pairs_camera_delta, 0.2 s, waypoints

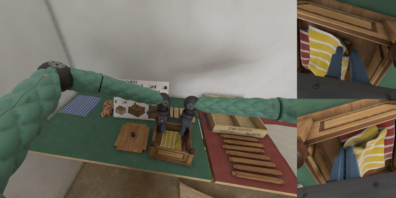R 208 210 775, -14 88 44, -20 41 -89, 2. L 94 197 792, 6 91 41, 21 -41 89, 15. Camera 718, 0 -80 -60

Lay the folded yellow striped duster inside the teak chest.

R: position x=+0 y=+0 z=+0 rotation rx=-0.1 ry=+0.0 rz=-0.1 grip=+24 | L: position x=+0 y=+0 z=+0 rotation rx=-0.1 ry=+0.0 rz=+0.0 grip=+12
